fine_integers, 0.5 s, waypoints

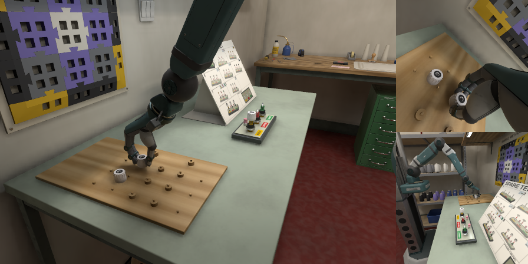R 647 -78 38, 0 0 -100, 99 -15 0, 21, tips 15 28 124, 24 64 125, 7 64 125. Base. Camera 316 395 375, 32 -85 -42, -93 -36 0
64746,-7772,3772,-23839,-20438,77,2099,1529,2804,12378,2357,6387,12507,667,6419,12476,0,0,0

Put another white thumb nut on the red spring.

62228,-12051,12092,-24698,-19430,52,597,1607,3837,12119,2252,5753,12323,646,5870,12284,-4,0,-2
